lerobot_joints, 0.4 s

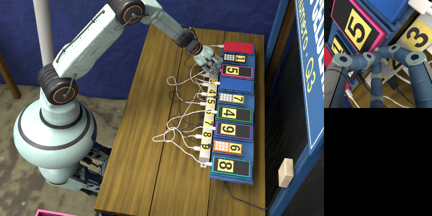R joints -22 37 96 -90 23 -61, 631 174 84, 66 -11 -75, -71 23 -66, 2, tips 0 -3 141, 12 3 144, -11 3 145. Torso joints 243. Base. Camera 223 -912 1232, 8 61 -78, 99 -15 -1
{"j1.pos": -22.0, "j2.pos": 37.3, "j3.pos": 96.0, "j4.pos": -90.4, "j5.pos": 22.8, "j6.pos": -61.0, "grip.pos": 1, "thumb_x.pos": 0.0, "thumb_y.pos": -2.9, "thumb_z.pos": 141.1, "index_x.pos": 11.6, "index_y.pos": 3.0, "index_z.pos": 144.3, "middle_x.pos": -11.0, "middle_y.pos": 2.7, "middle_z.pos": 145.0, "t1.pos": 243.2, "forward.pos": 0.0, "left.pos": 0.0, "turn_left.pos": 0.0}

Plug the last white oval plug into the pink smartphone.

{"j1.pos": -22.2, "j2.pos": 36.9, "j3.pos": 96.6, "j4.pos": -91.2, "j5.pos": 22.9, "j6.pos": -60.1, "grip.pos": 5, "thumb_x.pos": 0.0, "thumb_y.pos": -6.2, "thumb_z.pos": 141.5, "index_x.pos": 14.8, "index_y.pos": 4.6, "index_z.pos": 144.8, "middle_x.pos": -13.8, "middle_y.pos": 4.4, "middle_z.pos": 145.7, "t1.pos": 243.2, "forward.pos": 0.1, "left.pos": 0.0, "turn_left.pos": 0.0}
